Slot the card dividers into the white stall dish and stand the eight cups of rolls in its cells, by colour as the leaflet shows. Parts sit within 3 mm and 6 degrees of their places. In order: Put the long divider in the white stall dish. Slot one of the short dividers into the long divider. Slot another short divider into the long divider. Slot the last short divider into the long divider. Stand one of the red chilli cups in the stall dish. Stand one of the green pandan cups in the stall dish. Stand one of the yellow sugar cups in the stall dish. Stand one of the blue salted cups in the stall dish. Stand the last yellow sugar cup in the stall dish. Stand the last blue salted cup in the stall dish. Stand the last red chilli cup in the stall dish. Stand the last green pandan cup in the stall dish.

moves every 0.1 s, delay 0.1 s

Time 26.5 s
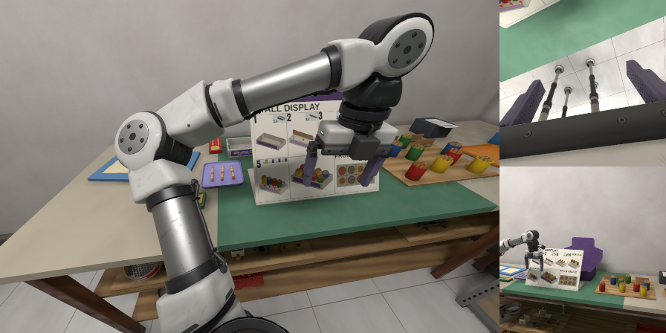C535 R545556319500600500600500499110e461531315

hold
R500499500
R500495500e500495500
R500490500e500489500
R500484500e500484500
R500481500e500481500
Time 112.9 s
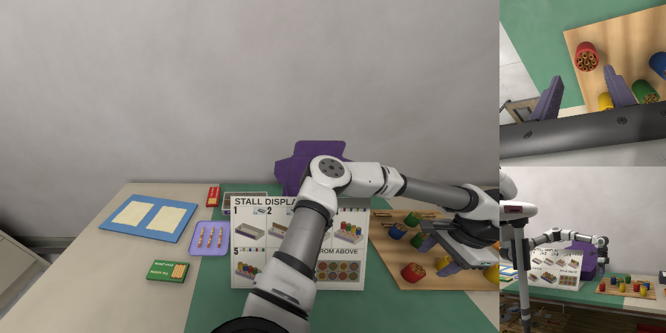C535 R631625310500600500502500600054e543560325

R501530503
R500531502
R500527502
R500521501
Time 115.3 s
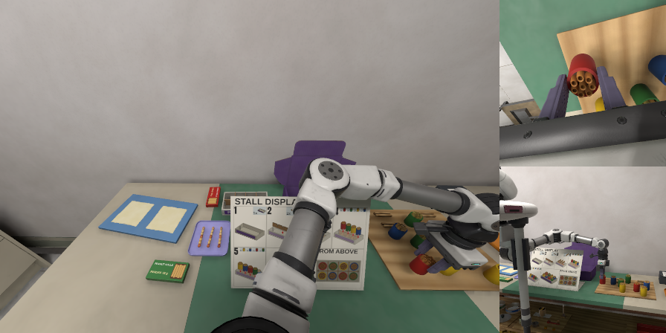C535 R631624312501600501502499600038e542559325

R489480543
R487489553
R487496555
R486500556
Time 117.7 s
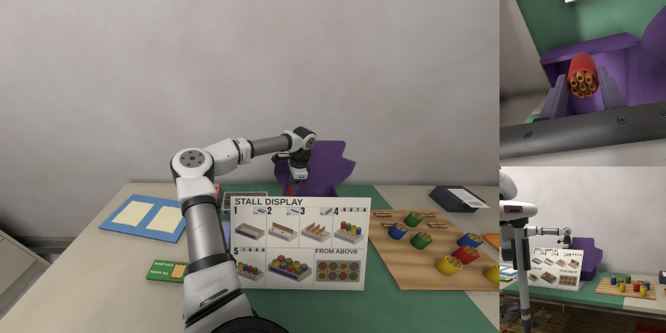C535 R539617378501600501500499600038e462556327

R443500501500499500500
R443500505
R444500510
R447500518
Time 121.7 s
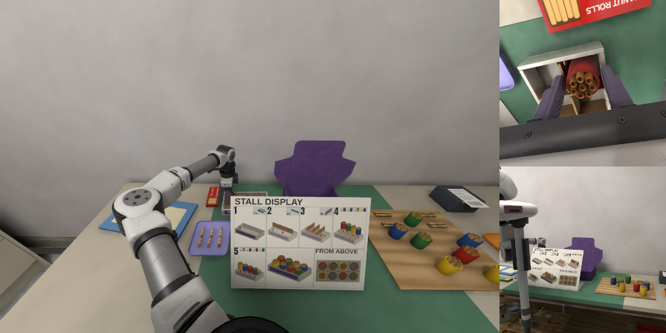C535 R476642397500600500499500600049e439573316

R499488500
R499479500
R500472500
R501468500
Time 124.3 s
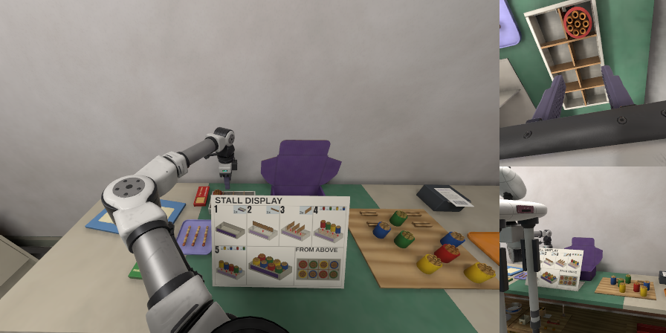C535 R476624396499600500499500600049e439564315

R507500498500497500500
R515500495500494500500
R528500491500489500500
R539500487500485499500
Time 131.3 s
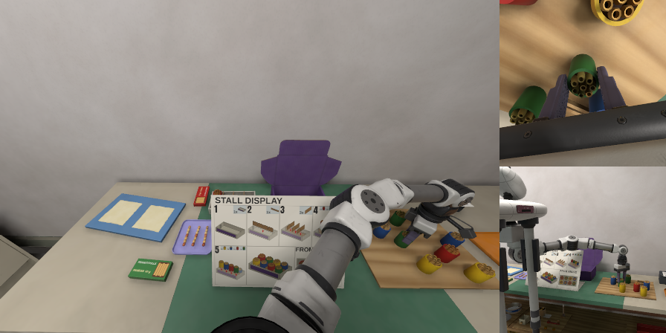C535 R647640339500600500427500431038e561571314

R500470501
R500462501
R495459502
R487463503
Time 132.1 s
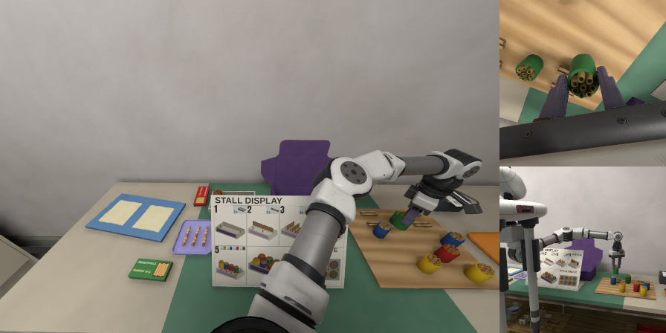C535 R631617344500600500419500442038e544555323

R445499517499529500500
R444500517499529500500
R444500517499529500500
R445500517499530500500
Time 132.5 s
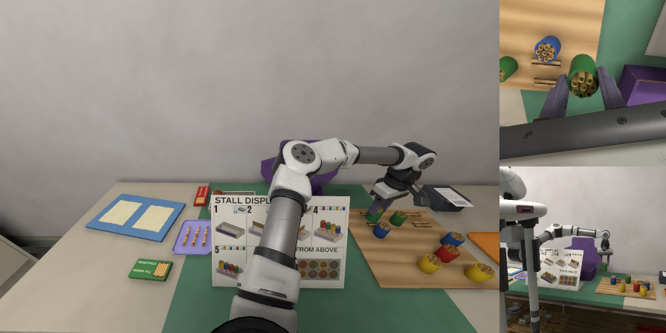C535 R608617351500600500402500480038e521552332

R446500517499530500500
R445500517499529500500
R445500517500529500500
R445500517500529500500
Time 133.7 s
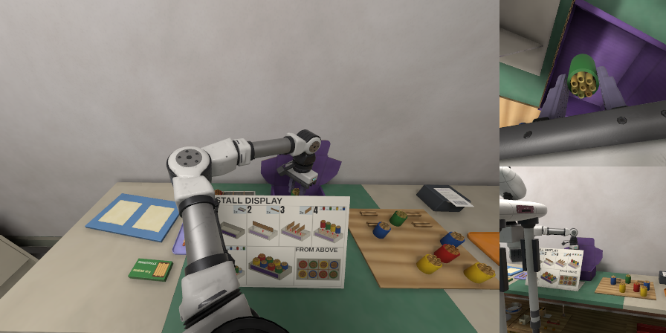C535 R541617373500600500451500587038e463556328

R445500517500529500500
R446500518500529500500
R446500518500529501500
R446501517500529501500
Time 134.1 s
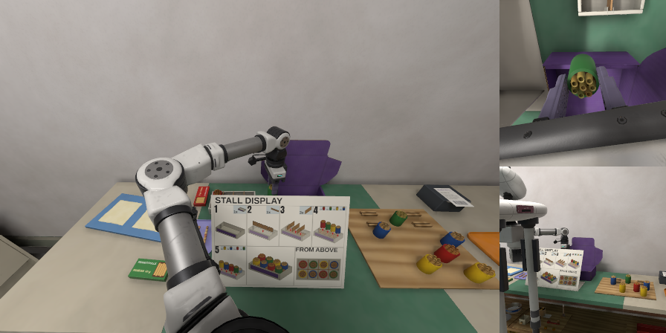C535 R518617381500600500491500600038e450559322

R445500517500529500500
R446500517500529500500
R449500516500528500500
R455501515500525500500
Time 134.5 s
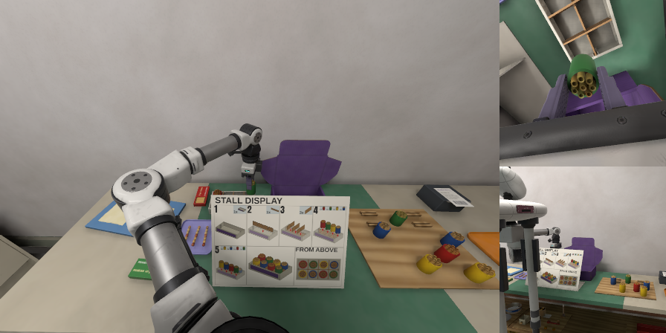C535 R496617388500600500531500595038e442562316

R466501511500518500500
R478500507500512501500
R489499503500506501500
hold
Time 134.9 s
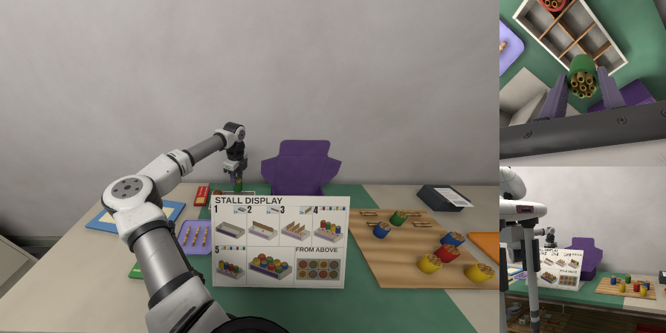C535 R485617391500600499549501587038e440564315

R500500500
hold
R500501501
R496502503
R490505506501501499500
R481510511
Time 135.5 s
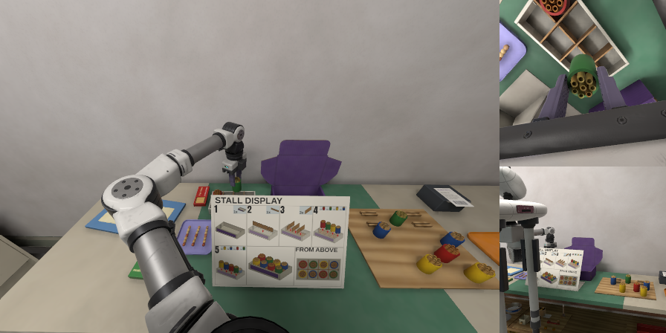C535 R484618392500600499549501587038e439564315

R475515514
R476519514
R481520511
R490522506
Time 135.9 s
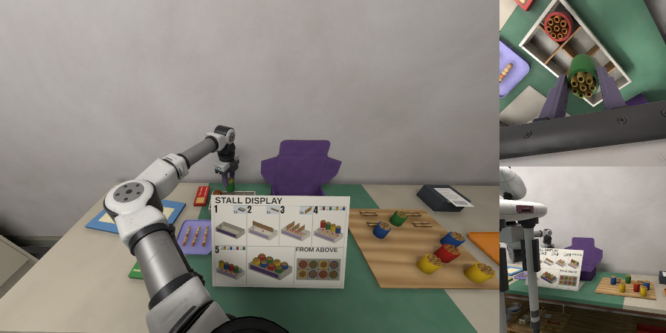C535 R475624397501600500550500587038e439569315

R497524502
R500526500
R500527500
R500523500
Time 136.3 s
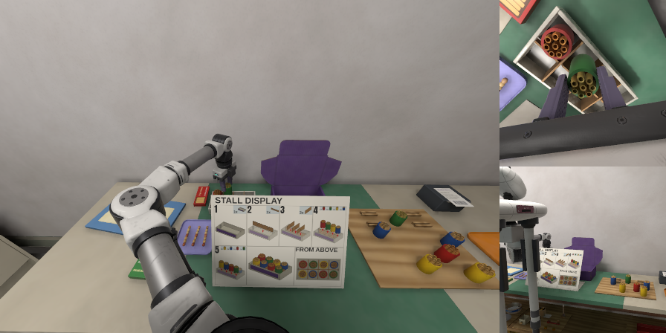C535 R473634398500600500550500587038e439574316

R500518500
R500513500
R500510500
hold
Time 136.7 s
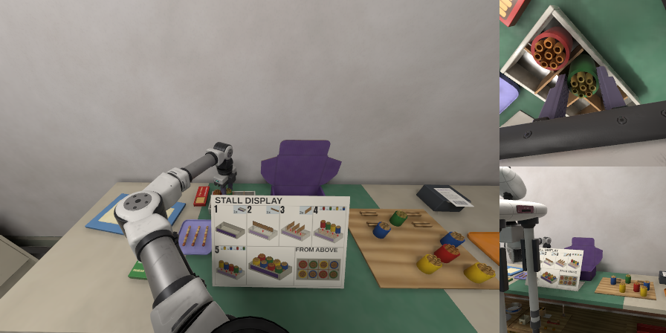C535 R473641399500600500550500587038e439577316

R500502500
hold
hold
R500501500500500500511
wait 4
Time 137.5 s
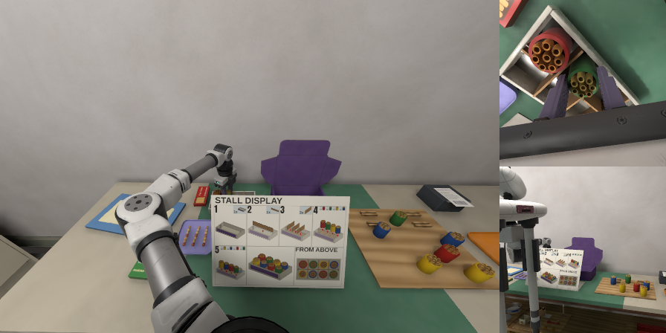C535 R473642399500600500550499587043e439577316

hold
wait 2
R500492500
R500483500500500501500
R500469500
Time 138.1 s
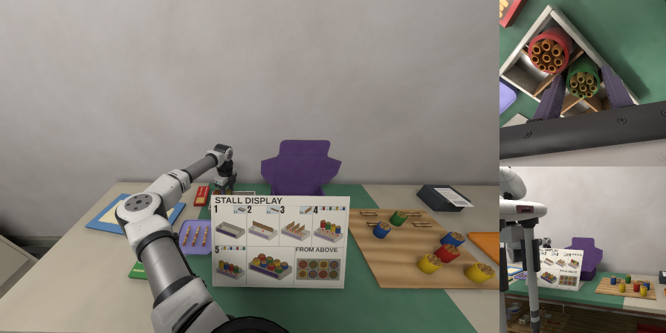C535 R473640398500600500550500587049e439576316

R500457500
R500448499
R500444498
R500443496499500500500
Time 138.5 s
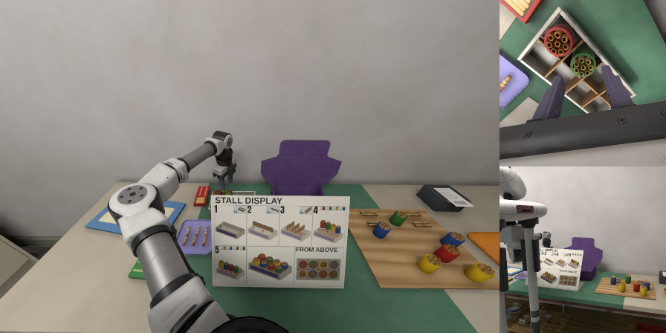C535 R473622398500600501550500587049e439565315

R501442494
R502443490
R503444486
R504447480
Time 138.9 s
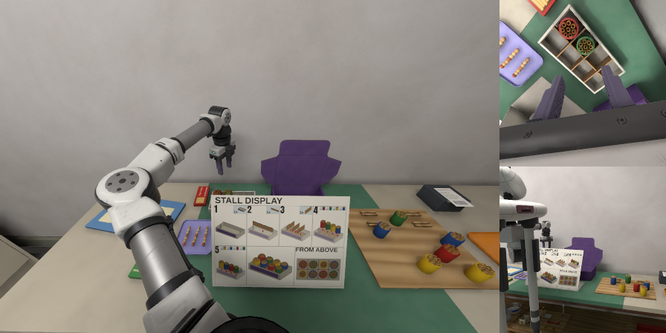C535 R474598395500600500550500587049e440554312

R506452472
R507463462
R509474453
R511487447
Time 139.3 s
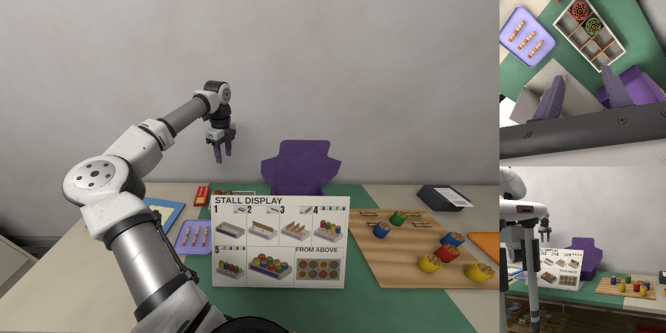C535 R477580382500600500550500587049e436545303

R512495444
R512500442
R511501442
R512501442
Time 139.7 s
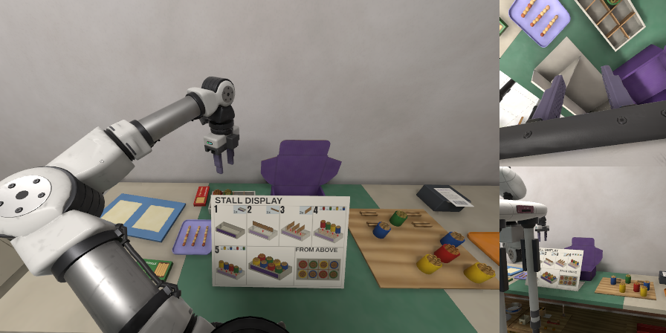C535 R481578359499600500550500587049e427543289

R513500443
R515500443
R518501445500501499503
R528501452
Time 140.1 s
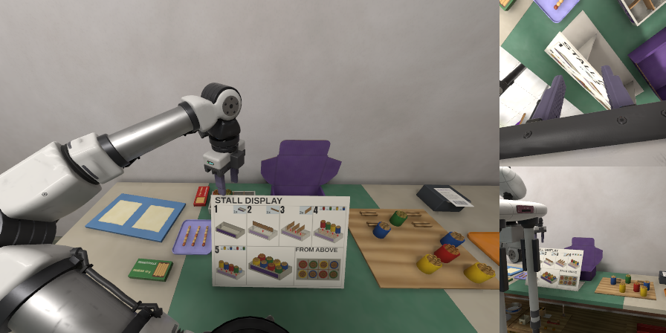C535 R487578335499600500550500587049e421542276

R539501461e507485498
R549501474e515486521
R555501486e521493542
R558501495e528500557
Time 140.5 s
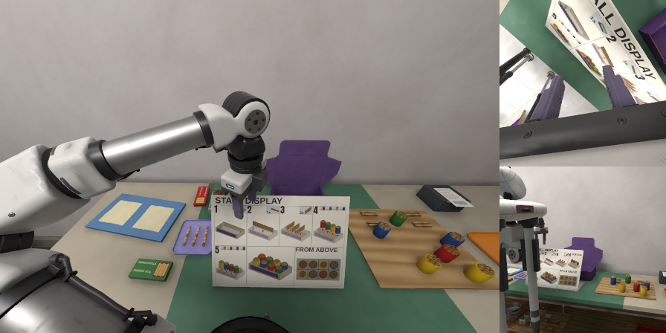C535 R503578321499600501551500586052e426538283

R559500498e535502561
R559500499e541501558
R559500499e546503555
R559501499e550506553
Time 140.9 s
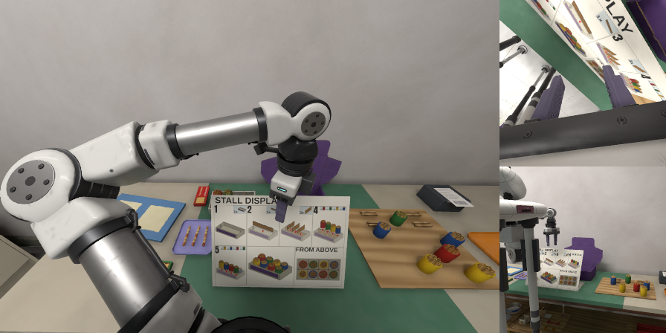C535 R527578320499600500551500586052e443538306

R559501499e554505546
R558501500e555499536
R558500500500501500500e557502532
R558500499e558502527
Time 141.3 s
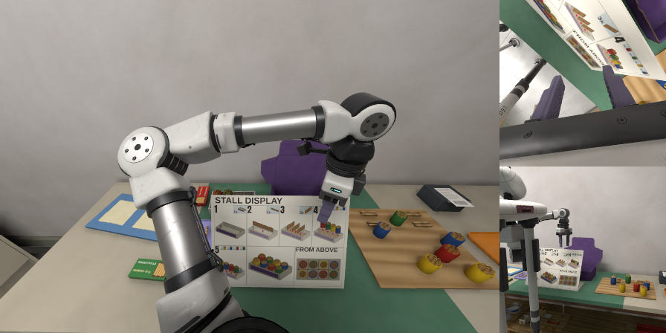C535 R551579319499600500551500586052e467538322

R558501499e558500520
R558500500e559506518
R558500500e560508514
R559501500
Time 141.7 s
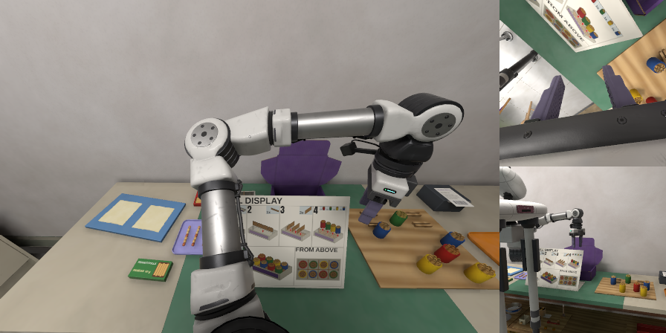C535 R576578318499600500551501586052e492540330

R558501500
R558500500
R558500500501501499503
R558501501
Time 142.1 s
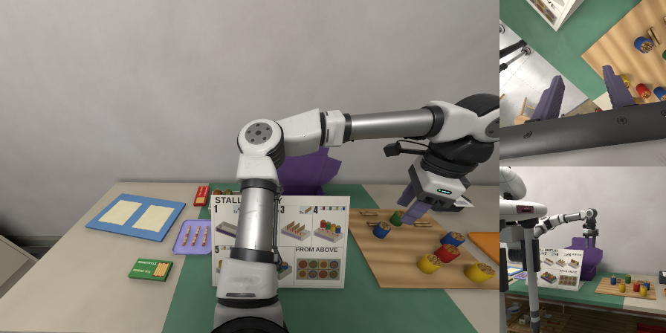C535 R600578317499600499551501586052e516540328

R558501500
R558501500
R559501500
R559502501
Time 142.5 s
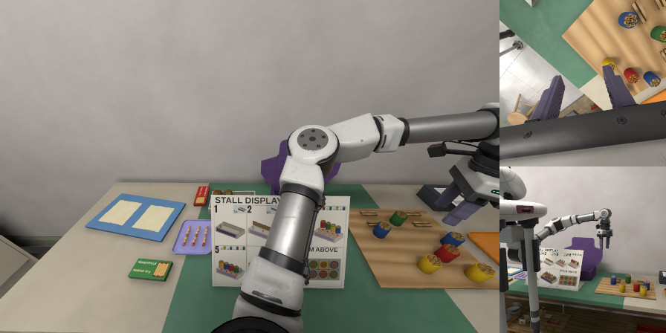C535 R624578316499600500552501585052e540542320

R557505501
R550515501
R541527502
R526542502
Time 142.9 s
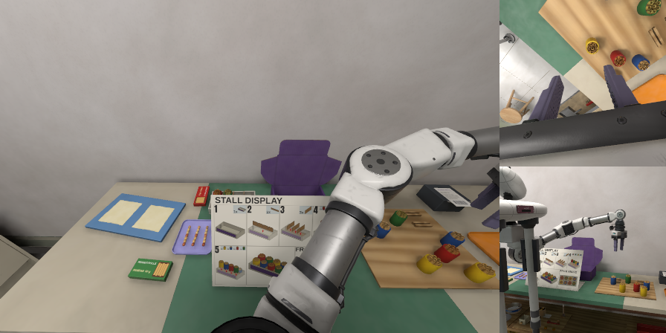C535 R646582316499600499552501585055e561548306

R513552502
R504558503
R501558502
R499555501
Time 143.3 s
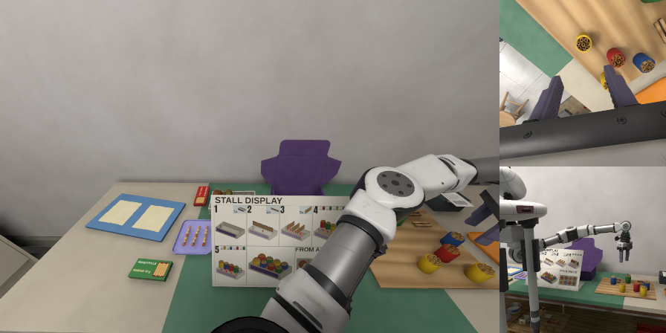C535 R651604316500600500552500585055e562559309

R499549500500501500500
R499536500
R500524500
R500511500
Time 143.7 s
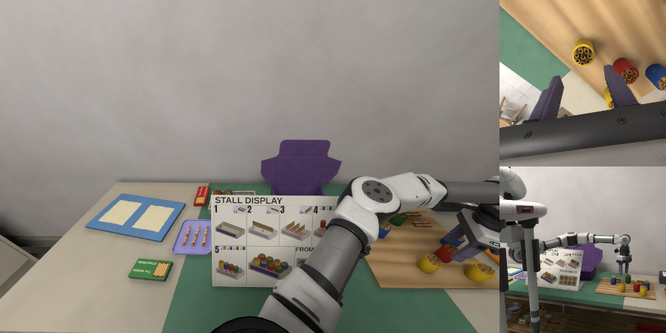C535 R651622316500600500552500585055e561566312

hold
hold
R500505500
R499512501
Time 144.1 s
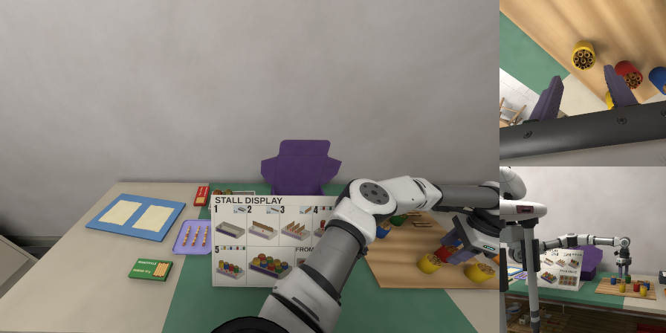C535 R651624316500600500553500585055e561567313

R498522502499500500500
R498529503
R499531502
R499527501
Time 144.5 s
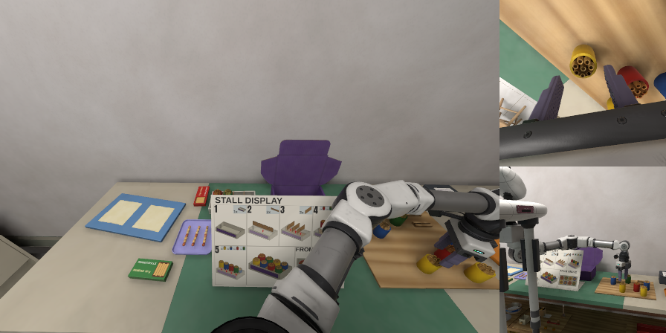C535 R650633317500600499553501585055e561572314

R500519500
R500513500
R500507500
hold
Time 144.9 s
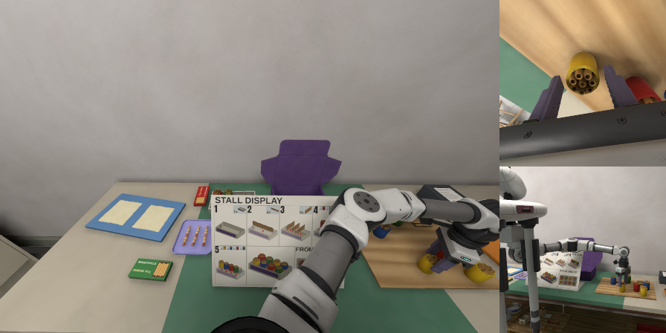C535 R650641317500600499552501585055e561575314

hold
R500500500500500500481
hold
hold
hold
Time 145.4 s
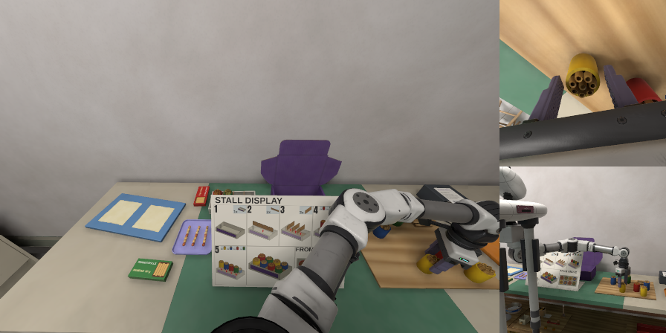C535 R650641317500600499552501585044e561575314

hold
hold
hold
R500500500500500500496
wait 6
R500492500
R500483500501500500500
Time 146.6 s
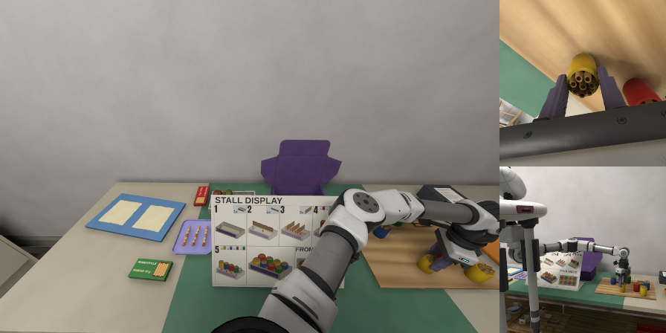C535 R650641317500600499552501585039e561575314

R500470500
R500461501
R498459505
R496463512500498500500
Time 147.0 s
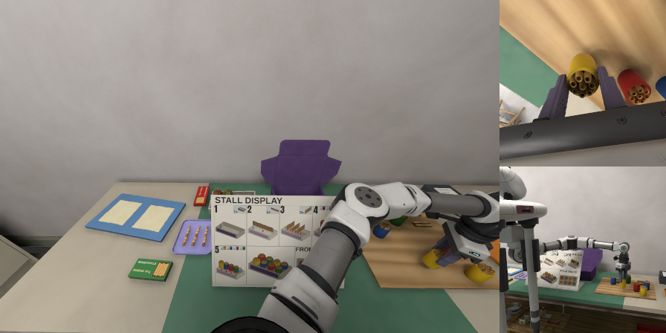C535 R650628317500600500553500585039e560568314

R490472526500491500500
R484480540500484500500
R481489549500477500500
R479494552500473500500
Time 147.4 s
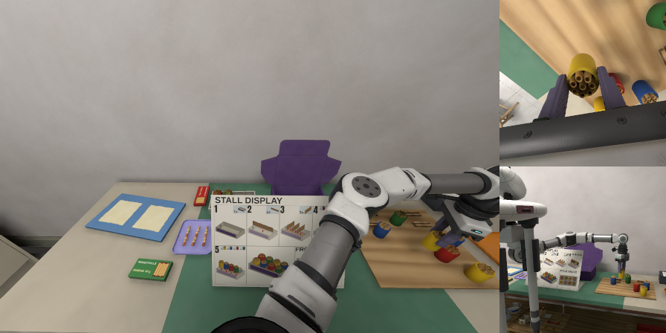C535 R645617330500600500539500592039e556564317

R478499552500472500500
R475500551501472500500
R468500545501471500500
R459500537500471500500
